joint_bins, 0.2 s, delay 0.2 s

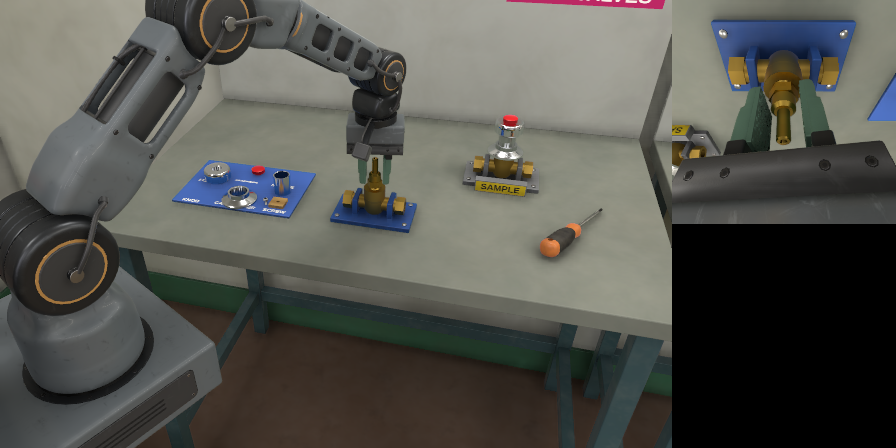R joints 2 42 80 0 58 -40, 601 -20 910, 0 0 -100, -61 79 0, 29. Torso joints 476. Base. Camera -95 -588 1430, 59 57 -57, 68 -73 -2

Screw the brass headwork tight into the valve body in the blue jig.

128 128 128 127 128 50 79 128 128 128 128
